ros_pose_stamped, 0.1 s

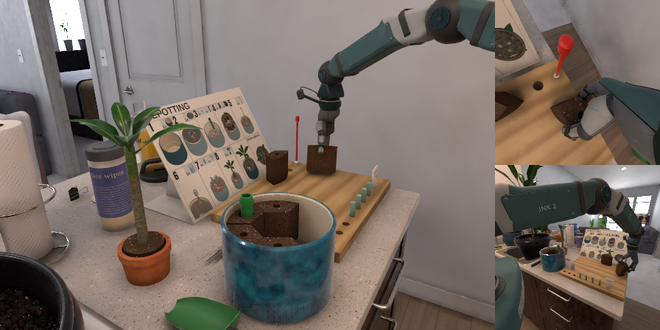R 705 66 993, -42 43 -80, 56 -57 -60, 49, tips 15 17 124, 23 80 125, 6 81 125. Base. Camera -84 759 1358, 82 -45 -36, -49 -87 -3
pose: {position: {x: 0.7045, y: 0.0657, z: 0.9928}, orientation: {x: -0.878, y: -0.358, z: 0.121, w: 0.294}}
gripper: {position: 0.0486}
thumb: {thumb_x: 0.0153, thumb_y: 0.0170, thumb_z: 0.1241}
index: {index_x: 0.0232, index_y: 0.0805, index_z: 0.1253}
middle: {middle_x: 0.0064, middle_y: 0.0807, middle_z: 0.1247}
base: {forward: 0.0000, left: 0.0000, turn_left: 0.000}

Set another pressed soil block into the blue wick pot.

pose: {position: {x: 0.7046, y: 0.0658, z: 0.9968}, orientation: {x: -0.878, y: -0.358, z: 0.121, w: 0.294}}
gripper: {position: 0.0304}
thumb: {thumb_x: 0.0154, thumb_y: 0.0254, thumb_z: 0.1234}
index: {index_x: 0.0232, index_y: 0.0724, index_z: 0.1245}
middle: {middle_x: 0.0064, middle_y: 0.0718, middle_z: 0.1237}
